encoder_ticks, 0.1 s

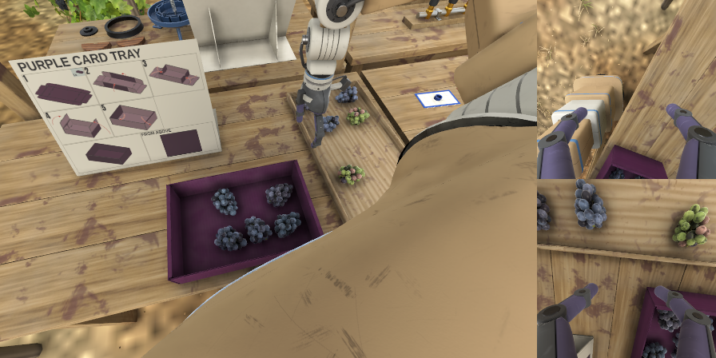R joints 112 61 -127 114 -69 3 -19, 328 -399 113, 0 1 -100, -93 36 1, 79, tips 0 -48 146, 0 47 147. L joints 125 51 -122 131 -73 13 -13, 300 321 191, 0 0 -100, 100 2 0, 111, tips 0 64 146, 0 -63 147. Torso joints 551. Base. Head -40 59. Camera 69 -44 584, 38 -33 -86, -65 -76 0
3322,2738,607,3342,1262,2082,1836,79,0,-48,146,0,47,147,3471,2631,659,3542,1215,2195,1902,111,0,64,146,0,-63,147,551,0,0,2048,1590,2725

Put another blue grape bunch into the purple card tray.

3326,2801,581,3159,1251,2116,1581,79,0,-48,146,0,47,146,3471,2630,659,3541,1215,2195,1902,111,0,64,147,0,-63,147,551,0,0,2048,1590,2725
